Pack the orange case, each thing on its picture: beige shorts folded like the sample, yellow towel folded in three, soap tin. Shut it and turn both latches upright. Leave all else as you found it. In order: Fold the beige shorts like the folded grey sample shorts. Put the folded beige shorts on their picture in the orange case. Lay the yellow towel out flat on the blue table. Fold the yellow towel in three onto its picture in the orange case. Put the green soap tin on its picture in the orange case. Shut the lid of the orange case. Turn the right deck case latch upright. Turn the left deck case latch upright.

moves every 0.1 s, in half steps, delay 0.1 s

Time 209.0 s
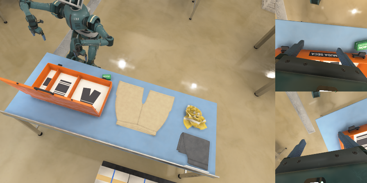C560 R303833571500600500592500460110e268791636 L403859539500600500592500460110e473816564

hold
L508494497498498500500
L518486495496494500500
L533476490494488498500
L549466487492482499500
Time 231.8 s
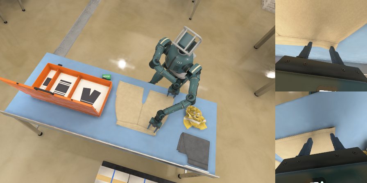C560 R642894459496599483596499473060e584818507 L584893366475587457586500449059e664825419

R500506500 L500508500
R500506500 L500508500
R500508500 L500508502
R500508500 L498506502
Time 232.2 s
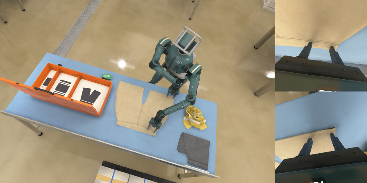C560 R642896459496599483596499473060e584820507 L584895366475587457586500449059e664825419

R500506500e498510500 L500506500
R500506500e498512500 L500506500
R500506500e498512500 L500508500e496498502
R500506500 L500508500
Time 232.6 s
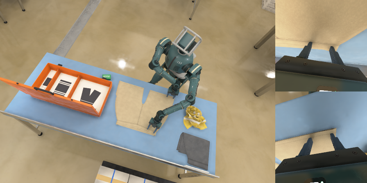C560 R642897459496599483596499473060e584822507 L584896366475587457586500449059e664826419

R500506500 L500508500
R500508500 L500510500
R500498500 L500500500
hold
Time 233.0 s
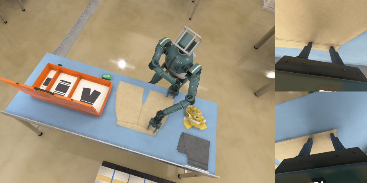C560 R642898459496598483596500473060e584823506 L584897366474586457586500449059e663826419

hold
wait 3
L500502500
R500504500 L500504500
R500506500 L500506500
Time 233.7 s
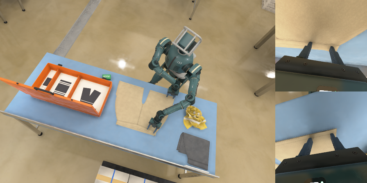C560 R642898460496599483596499473060e584822507 L584897366475587457586500449059e663826419

R500506500 L500506500
R500506500 L500508500
hold
R500506500
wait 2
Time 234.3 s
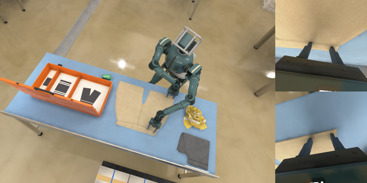C560 R642898460495598483596500473060e584823506 L584897366474586457586500449059e663826419

hold
R498506500500500500495 L500508500502502500496
R496506500 L498508500
R494506500500500498490 L496508502500500498493
R494506500 L496508502
R496506500500500500495 L496508502502500500495
